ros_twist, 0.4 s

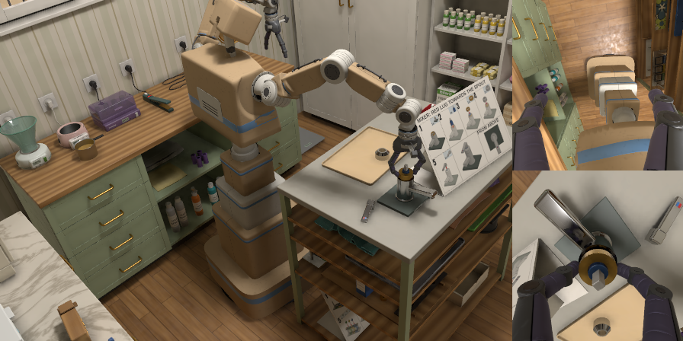R 208 -747 974, -1 -1 -100, -82 57 0, 41, tips 0 -29 146, 0 29 146. L 321 128 1147, 0 0 -100, 0 -100 0, 126, tips 0 75 146, 0 -74 147. Base. Camera -876 -1662 2035, 39 71 -58, 81 -56 -14

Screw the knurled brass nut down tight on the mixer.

right_twist: {linear: {x: -0.003, y: -0.002, z: -0.001}, angular: {x: 0.00, y: -0.01, z: -2.20}}
right_gripper: {position: 0.026}
right_thumb: {thumb_x: 0.000, thumb_y: 0.000, thumb_z: 0.000}
right_index: {index_x: 0.000, index_y: 0.000, index_z: 0.000}
left_twist: {linear: {x: 0.000, y: 0.000, z: 0.000}, angular: {x: 0.00, y: 0.00, z: 0.00}}
left_gripper: {position: 0.126}
left_thumb: {thumb_x: 0.000, thumb_y: 0.000, thumb_z: 0.000}
left_index: {index_x: 0.000, index_y: 0.000, index_z: 0.000}
cmd_vel: {linear: {x: 0.000, y: 0.000}, angular: {z: 0.000}}
